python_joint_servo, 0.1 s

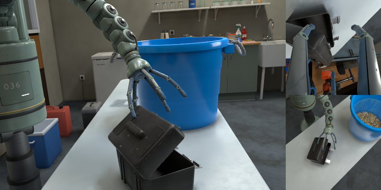R joints -2 24 -33 15 -39 12 91, 608 306 247, 63 -7 -77, 77 19 61, 182, tips 0 -102 191, 95 -31 192, 59 81 191, -59 81 192, -94 -30 192. Torso joints 343. Camera 1245 -320 531, -73 64 -25, 67 74 -7
arm.servo_j([-0.029, 0.416, -0.584, 0.254, -0.677, 0.201, 1.588])
arm.gripper.move(0.182)
arm.move_thumb(0.000, -0.102, 0.191)
arm.move_index(0.095, -0.031, 0.192)
arm.move_middle(0.059, 0.081, 0.191)
arm.move_ring(-0.059, 0.081, 0.192)
arm.move_little(-0.094, -0.030, 0.192)
torso.move(0.343)

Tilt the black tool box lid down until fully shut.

arm.servo_j([-0.089, 0.483, -0.539, 0.219, -0.948, 0.256, 1.630])
arm.move_thumb(0.000, -0.100, 0.192)
arm.move_middle(0.059, 0.081, 0.192)
arm.move_little(-0.095, -0.031, 0.191)
